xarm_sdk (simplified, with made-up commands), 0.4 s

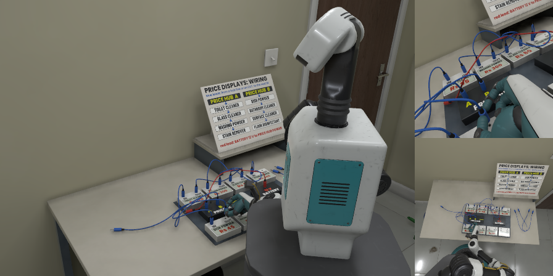R 225 -384 64, 79 -1 -61, -2 -100 0, 2, tips 17 35 107, 19 58 107, 7 45 62, -10 43 56, -22 42 50. Base. Camera 165 794 899, 10 -90 -42, -99 -11 2
arm.set_servo_cartesian([224.9, -384.4, 63.6, -179.8, -52.2, -1.0])
arm.set_gripper_position(18)
arm.move_thumb(17.4, 34.5, 106.5)
arm.move_index(18.8, 57.6, 107.4)
arm.move_middle(6.6, 45.4, 62.4)
arm.move_ring(-9.9, 42.8, 55.8)
arm.move_little(-21.9, 42.3, 50.4)
base.move(0.0, 0.0, 0.0)

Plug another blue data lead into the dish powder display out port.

arm.set_servo_cartesian([224.8, -384.4, 53.7, -179.8, -52.1, -1.0])
arm.set_gripper_position(4)
arm.move_thumb(18.1, 38.7, 104.6)
arm.move_index(19.7, 52.6, 104.4)
arm.move_middle(6.6, 45.5, 62.4)
arm.move_ring(-10.0, 43.0, 55.8)
arm.move_little(-21.5, 42.3, 50.3)
